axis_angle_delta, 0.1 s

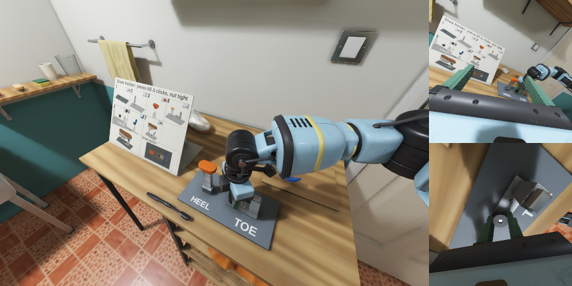R 464 -88 31, 0 0 -100, -98 -19 0, 28. L 403 338 293, 76 -65 -7, -61 -74 26, 110. Base. Camera 216 -7 467, 77 -7 -64, -8 -100 0

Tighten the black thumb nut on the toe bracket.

right gripper: 4.3
left position: 0.0 0.0 0.0
base: 0.0 0.0 0.0
